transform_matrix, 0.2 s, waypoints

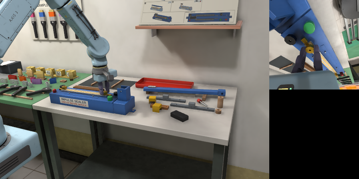R 541 -127 80, 1 0 -100, -94 34 0, 21. Base. Camera -286 -693 454, 84 41 -35, 42 -90 -5
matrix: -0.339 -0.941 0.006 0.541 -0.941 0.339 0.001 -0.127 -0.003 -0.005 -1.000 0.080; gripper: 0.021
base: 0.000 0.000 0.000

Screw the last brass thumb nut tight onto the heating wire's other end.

matrix: -0.735 -0.678 0.005 0.544 -0.678 0.735 -0.002 -0.122 -0.003 -0.005 -1.000 0.080; gripper: 0.014
